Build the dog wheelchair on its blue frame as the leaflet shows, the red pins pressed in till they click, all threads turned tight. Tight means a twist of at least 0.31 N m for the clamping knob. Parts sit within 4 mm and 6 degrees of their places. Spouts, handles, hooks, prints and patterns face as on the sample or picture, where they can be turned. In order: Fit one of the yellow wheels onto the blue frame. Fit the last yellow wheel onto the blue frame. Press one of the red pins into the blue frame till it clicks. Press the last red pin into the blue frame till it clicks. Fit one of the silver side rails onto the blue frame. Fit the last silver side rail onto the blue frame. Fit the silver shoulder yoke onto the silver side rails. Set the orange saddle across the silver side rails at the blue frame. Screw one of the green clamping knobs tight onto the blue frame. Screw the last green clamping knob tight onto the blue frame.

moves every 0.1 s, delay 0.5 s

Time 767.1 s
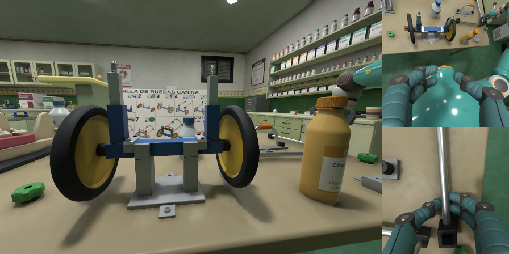C508 R619538365494597525597499525011t500486647i512514648m488514647e614475276 L476438239534587537594467491026t500522645i512479646m488479646e395424241 E492509

Rt500497501i500501500m500501500
Rt500495501i500503500m500503500
Rt500495500i500504500m500504500
Rt500495500i500505500m500505500
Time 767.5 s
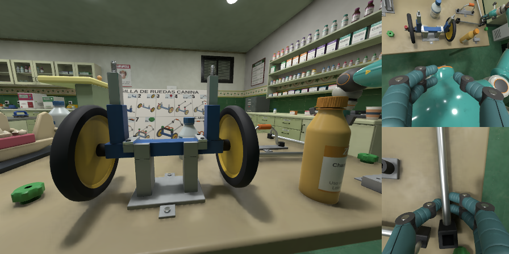C508 R619538365494597525597500525009t500487646i512513647m488513647e614475276 L476438239534587537594467491026t500522645i512479646m488479646e395424241 E492509

Rt500497500i500503500m500503500
Rt500499500
hold
R500501500
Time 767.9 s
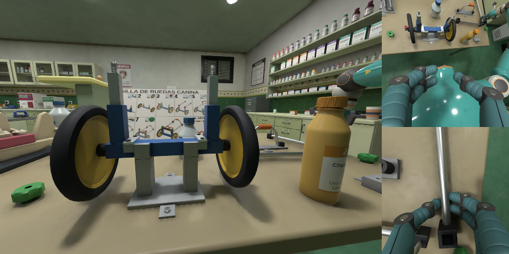C508 R619538365494597525597500525014t500484646i512515647m488515647e614475276 L476438239534587537594467491026t500522645i512479646m488479646e395424241 E492509

R500502500
R500502500
hold
hold
Rt500507500i500494500m500495500
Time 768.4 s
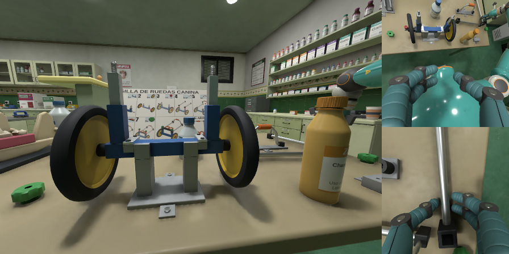C508 R619538365494597525597500525021t500480646i512518647m488518647e614475276 L476438239534587537594467491026t500522645i512479646m488479646e395424241 E492509

hold
Rt500507500i500494500m500495500
Rt500507499i500494499m500495500
Rt500502499i500499499m500495500
Rt500507497i500494498m500496498
Rt500516492i500487495m500489495
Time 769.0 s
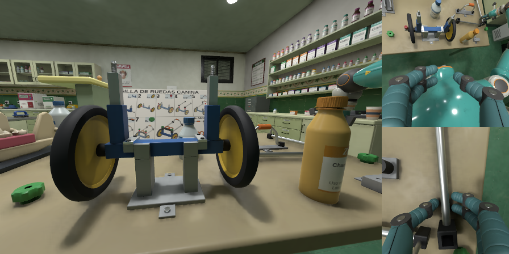C508 R619539365494597525597499525019t500481646i512518647m488518647e614475276 L476438239534587537594467491026t500522645i512479646m488479646e395424241 E492509

Rt500525487i500480492m500483492
Rt500526485i500479490m500481491
Rt500525486i500479490
hold
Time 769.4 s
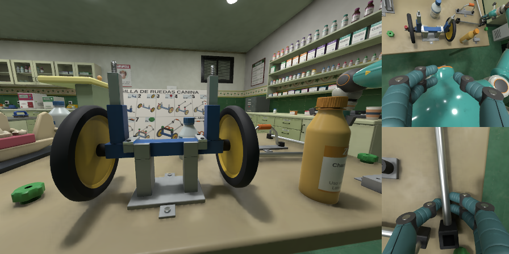C508 R620539365494597525597499525010t500487647i512514648m488514647e614475277 L476438239534587537594467491026t500522645i512479646m488479646e395424241 E492509

hold
Rt500512494i500489495m500490496
Rt500500499i500499500m500499500
Rt500499500i500501500m500501500
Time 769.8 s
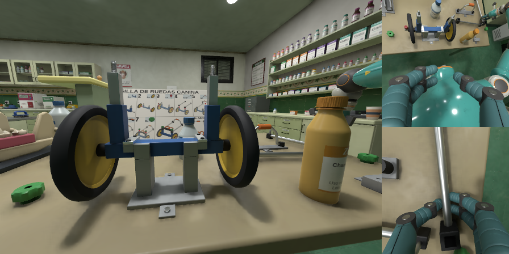C508 R619539365494597525597500525006t500489645i512513647m488512646e614475276 L476438239534587537594467491026t500522645i512479646m488479646e395424241 E492509

Rt500498500i500503500m500503500
Rt500498500i500504500m500504500
Rt500493500i500506500m500507500
Rt500493500m500508500
Rt500495500m500506500
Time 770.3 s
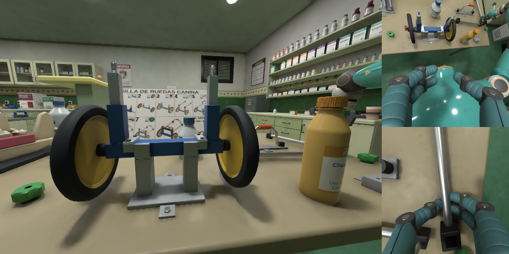C508 R619539365494597525597500525007t500489645i512513647m488512646e614475276 L476438239534587537594467491026t500522645i512479646m488479646e395424241 E492509

Ri500501499m500502500
hold
R500500500499500500500
R500500501498500499500
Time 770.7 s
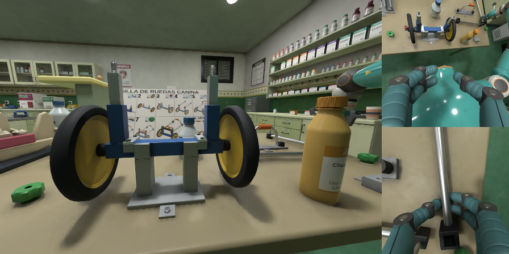C508 R619539365494597525597500525015t500484645i512517647m488516646e614475276 L476438239534587537594467491026t500522645i512479646m488479646e395424241 E492509

R500499502496499499500m500499500
R499498502494497498500
R499498501493497498500
R499499501494498498500
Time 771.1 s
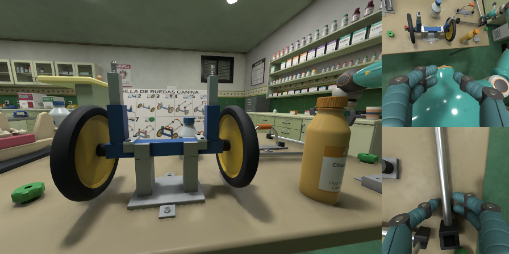C508 R619539365494597525597500525024t500479645i512520646m488521646e614475276 L476438239534587537594467491026t500522645i512479646m488479646e395424241 E492509

R500499500496499499500
R500499500
hold
hold
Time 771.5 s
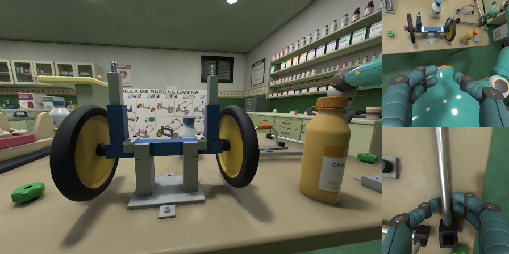C508 R619538365496598518596499528024t500479645i512520646m488520646e609476281 L476438239533587537594467491026t500522645i512479646m488479646e395424241 E492509

hold
Rt500505500i500496500m500496500
hold
Rm500496500
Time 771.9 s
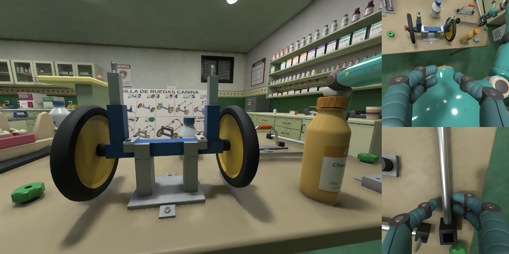C508 R619538365496599513596500529024t500479645i512520646m488520646e602477285 L476438239533587537594467491026t500522645i512479646m488479646e395424241 E492509

Rt500505500i500496500m500496500
Rt500504500i500496500m500496500
Rt500504500i500496500m500496500
Rt500501500i500501500m500500501
Rt500509496i500494498m500493498
Rt500519491i500487495m500486494
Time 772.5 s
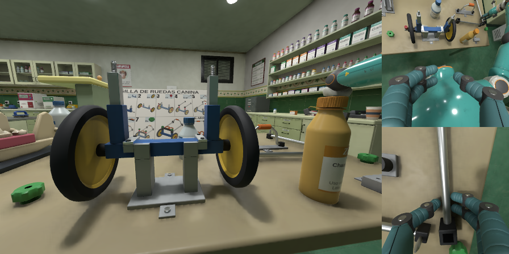C508 R619538365497599513596500529016t500484645i512517646m488517646e602477285 L476438239534587537594467491026t500522645i512479646m488479646e395424241 E492509

Rt500525486i500481491m500480490
Rt500523487m500481491
Rt500523487i500481492m500480491
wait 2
R500495500
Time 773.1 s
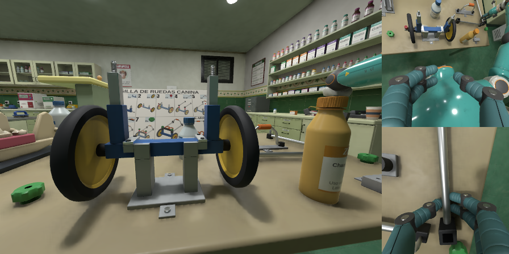C508 R619538365497599513596500529009t500488645i512514646m488514647e602477285 L476438239534587537594467491026t500522645i512479646m488479646e395424241 E492509

R499488500
R497478499
R493470498
R484461495
R475455492500501500500
R469452490500502500500
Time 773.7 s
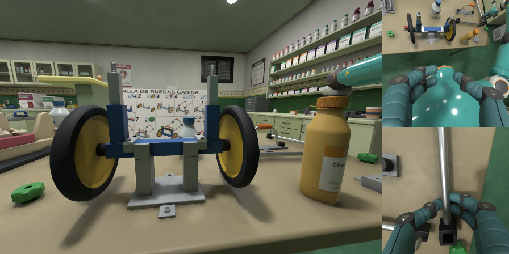C508 R619537365496599513596500529008t500488645i512514646m488514646e602476285 L476438239534587537594467491026t500522645i512479646m488479646e395424241 E492509

R467451489
R466451489500501500500e501473492
R466451489
R466451489499502501500
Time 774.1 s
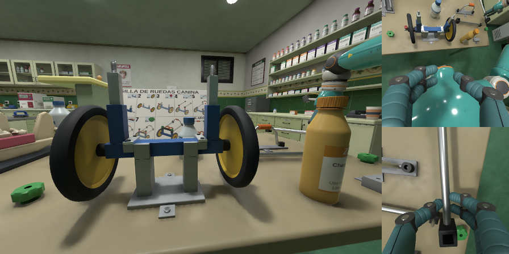C508 R614523364497599513596499529008t500488645i512514646m488514646e605469283 L476438239534587537594467491026t500522645i512479646m488479646e395424241 E492509

R466452489
R464455489500501500500
R462461488500501500500
R458469486500502500500
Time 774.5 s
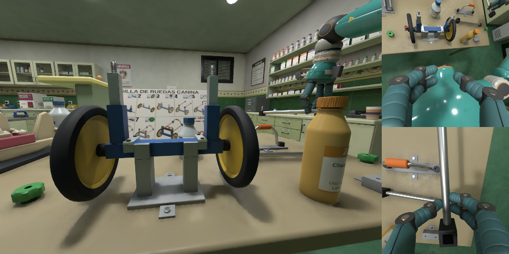C508 R600502359498599514596499526008t500488645i512514646m488514646e608458278 L476438239533587537594467491026t500522645i512479646m488479646e395424241 E492509

R454477485
R449487484500501500500
R445494483500501501500
R443498482500502501500e487492504
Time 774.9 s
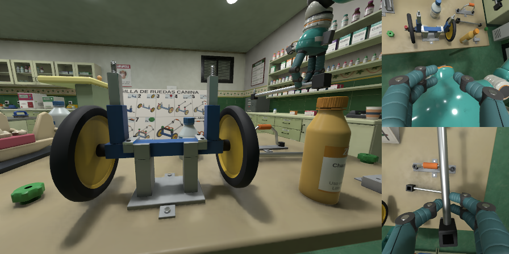C508 R585482355498599514597499524008t500488645i512514646m488514646e605449278 L476439239533587537594467491026t500522645i512479646m488479646e395424241 E492509

R443500482
R443500482500501500500
R443500482500502500500
R442500482
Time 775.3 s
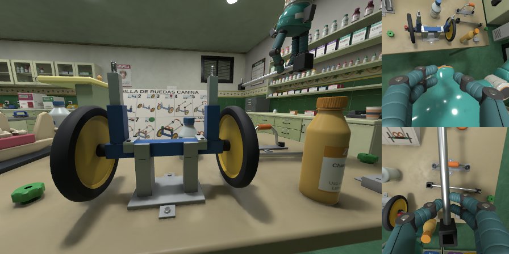C508 R564473348498599514598499522008t500488645i512514646m488514646e600444279 L476439239533587537594467491026t500522645i512479646m488479646e395424241 E492509

R443500482499501501500
R443500482500502501500
R443499482t500522489i500480491
R442499482500501500500e459491504
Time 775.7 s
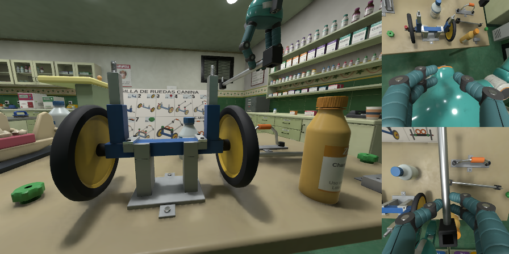C508 R540473340498599514598499520008t500488645i512514646m488514646e593441282 L476438239533587537594467491026t500522645i512479646m488479646e395424241 E492509

R443500482500501500500
R443500482500502500500
R443500482
R442499482500501501500
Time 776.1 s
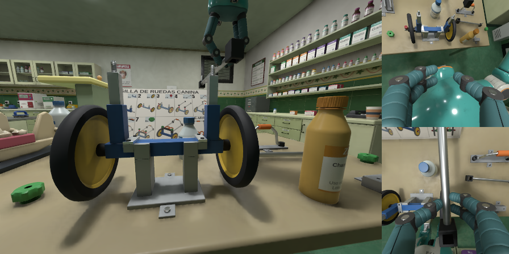C508 R515473332498599514599500517008t500488645i512514646m488514646e579439286 L476438239533587537594467491026t500522645i512479646m488479646e395424241 E492509

R444499482501501501500
R452500485501502500500
R463500488
R480500494
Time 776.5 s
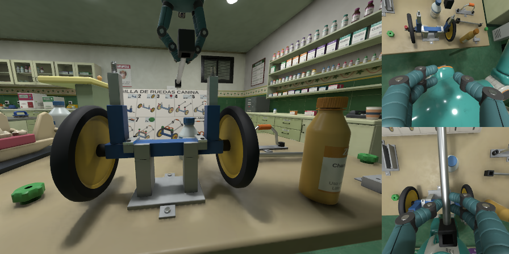C508 R493473325498599514599500515008t500488645i512513646m488513646e560436288 L476439239533587537594467491026t500522645i512479646m488479646e395424241 E492509

R494499498
hold
hold
R500500501502500501500
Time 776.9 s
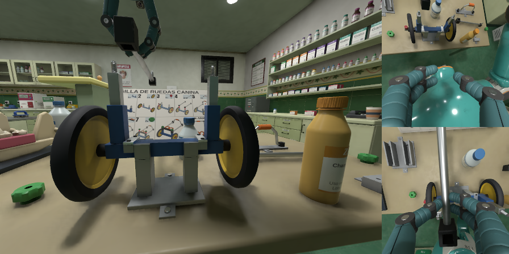C508 R468473317498599514599500513008t500488645i512513646m488513646e539435284 L476439239533587537594467491026t500522645i512479646m488479646e395424241 E492509

R500501501504500502500
R501505501504500502500
R501508500503501501500
R500508501
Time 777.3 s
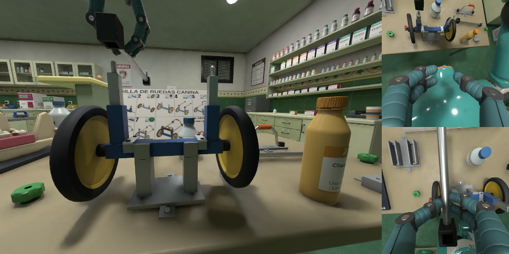C508 R464473316498599514599500513008t500488645i512513646m488513646e533435283 L476439239533587537594467491026t500522645i512479646m488479646e395424241 E492509

R499507500501500500500
R500506500
R500506500
R500508500
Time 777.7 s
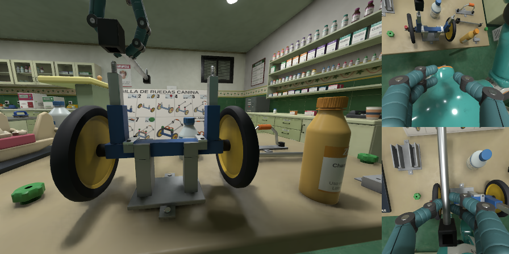C508 R465475316496598519599502512008t500488645i512513646m488513646e536435284 L476439239534587537594467491026t500522645i512479646m488479646e395424241 E492509

R500510500
R500509500
R500507500
hold
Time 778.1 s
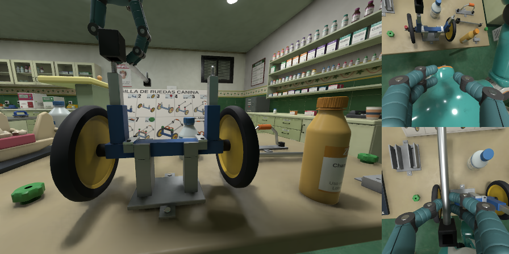C508 R464478316496598520599502512008t500488645i512513646m488513646e537436284 L476439239534587537594467491026t500522645i512479646m488479646e395424241 E492509

hold
hold
R499501500501500499500
R499502500
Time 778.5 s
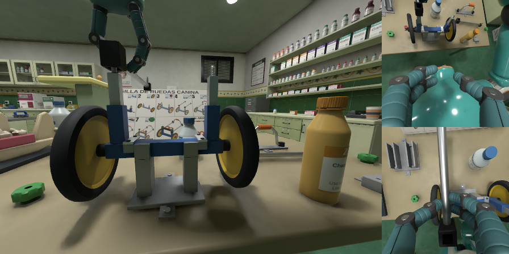C508 R464481316496598520599502512008t500488645i512513646m488513646e538438286 L476439239534587537594467491026t500522645i512479646m488479646e395424241 E492509

R499502500
R500502500
R500503500
R500503500
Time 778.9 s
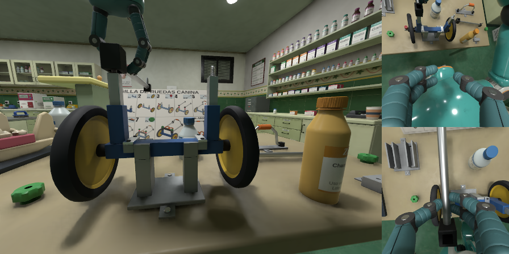C508 R464482316496598520599501512008t500488645i512513646m488513646e538438286 L476439239534587537594467491026t500522645i512479646m488479646e395424241 E492509

R500503500
R500502500
hold
hold
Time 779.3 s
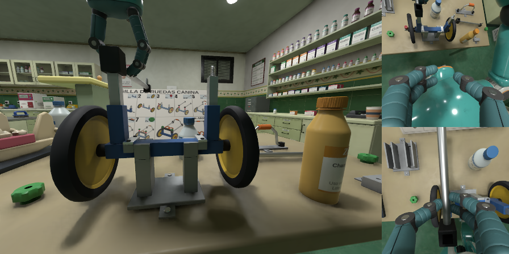C508 R464483316497598521599501512008t500488645i512513646m488513646e537438286 L476439239534587537594467491026t500522645i512479646m488479646e395424241 E492509

R500500500
hold
hold
R500502501
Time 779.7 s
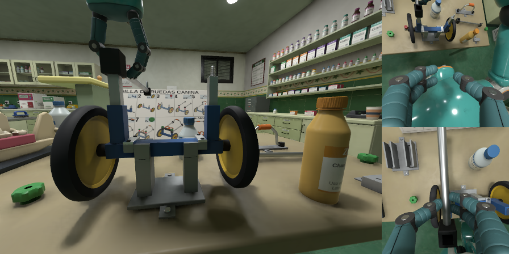C508 R464484316497598520599501512008t500488645i512513646m488513646e538439286 L476439239534587537594467491026t500522645i512479646m488479646e395424241 E492509

R500504500
R500508500
R500511500
R500514500
R500516500
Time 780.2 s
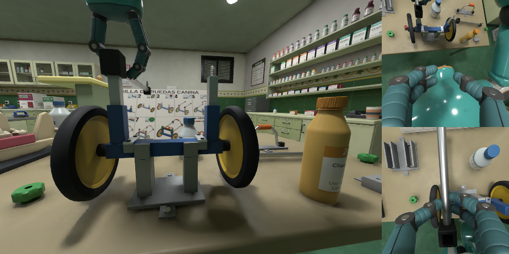C508 R464484316497598520599501512008t500488645i512513646m488513646e538439286 L476439239534587537594467491026t500522645i512479646m488479646e395424241 E492509

R500516500
R500514500
R500510500
R500507500
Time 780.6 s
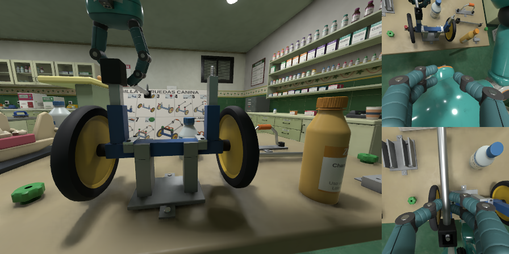C508 R464488316497598520599501512008t500488645i512513646m488513646e538440287 L476439239534587537594467491026t500522645i512479646m488479646e395424241 E492509

hold
hold
hold
Rt500512495i500490496m500490496
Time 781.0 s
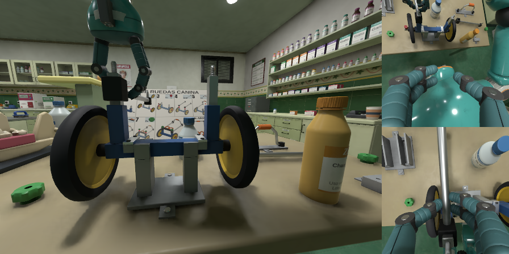C508 R464494316497598521599501512008t500488645i512513646m488513646e539443289 L476439239534587537594467491026t500522645i512479646m488479646e395424241 E492509

Rt500501500i500499500m500499500
Rt500499500i500501500m500501500
Rt500497500i500503500m500503500
Rt500497499i500504499m500503499
Rt500491500i500508500m500508500
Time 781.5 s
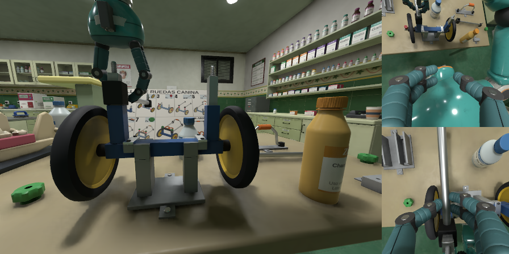C508 R464496316497598520599501512008t500488645i512513646m488513646e539444289 L476439239534587537594467491026t500522645i512479646m488479646e395424241 E492509

Rt500484500i500514500m500515500
Rm500512500
Rm500508500
hold
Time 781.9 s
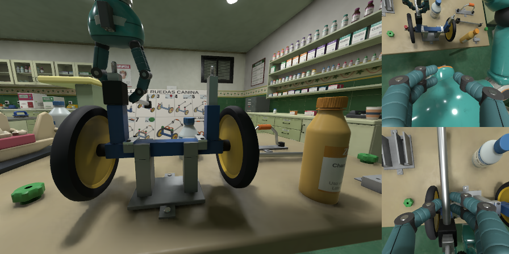C508 R464496316497598520599501512012t500486646i512515647m488515647e539444289 L476439239534587537594467491026t500522645i512479646m488479646e395424241 E492509

hold
hold
hold
hold
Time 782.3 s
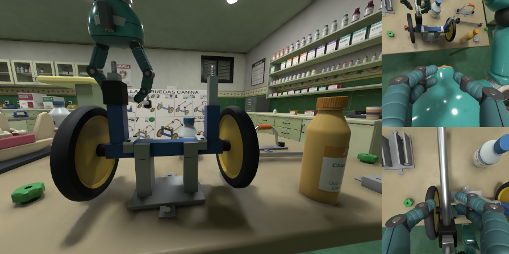C508 R464496316497598521599501512038t500472645i512527647m488527646e539444289 L476439239534587537594467491026t500522645i512479646m488479646e395424241 E492509

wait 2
R500498500
R500495499
R500488497
R501480496
R503475495500501500500
R505473496499502500500e502484493
R515479500499506501500
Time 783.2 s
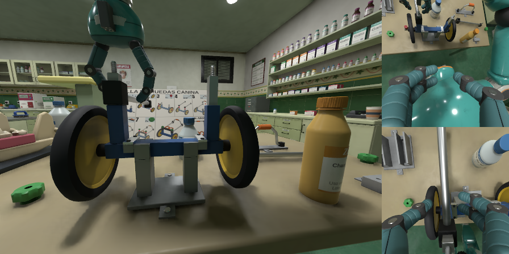C508 R464496316497598521599501512044t500469645i512530647m488530646e539444289 L476439239534587537594467491026t500522645i512479646m488479646e395424241 E492509

R529490507498513502500
R542499513497519503500
R551507518497522503500
R555510519497524503500
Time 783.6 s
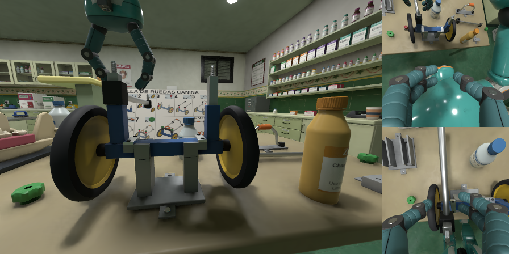C508 R465488315497598521599501512044t500469645i512530647m488530646e539440287 L476438239534587537594467491026t500522645i512479646m488479646e395424241 E492509

R555511519496525503500
R554513519496525503500
R553516519497524503500
R552519519497524502500
